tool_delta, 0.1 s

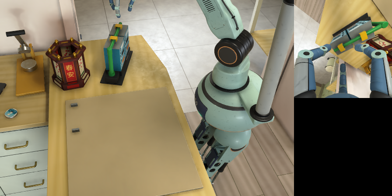R -118 752 1343, 0 100 0, -94 0 -35, 69, tips 0 -43 147, 37 21 147, -37 21 147. Base. Camera 1046, 0 70 71, 100 -1 0

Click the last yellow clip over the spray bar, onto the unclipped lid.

R521483482500500500501t500500500i500500500m499500500 B500500500
